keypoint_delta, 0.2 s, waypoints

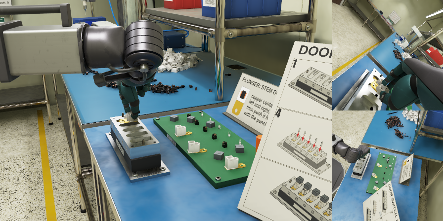R -87 276 779, 5 97 25, -36 -22 91, 10, tips 15 36 122, 23 61 122, 6 60 122, -8 29 66, -17 31 59. Base. Camera 368, -1 34 94, 100 4 0

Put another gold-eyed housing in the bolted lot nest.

R503505498494498512500502494t501505498i500497499m500497499r500500498l501500501
